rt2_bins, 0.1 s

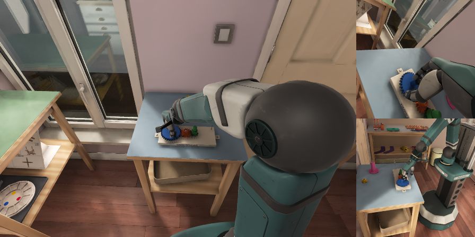R 516 127 878, 0 0 -100, 97 24 0, 22, tips 15 20 124, 17 71 125, 7 44 74. Camera 19 162 1436, 71 -10 -70, -14 -99 0

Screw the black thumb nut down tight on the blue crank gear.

0 128 128 128 128 128 128 174 128 128 128 128 129 128 128 128 128
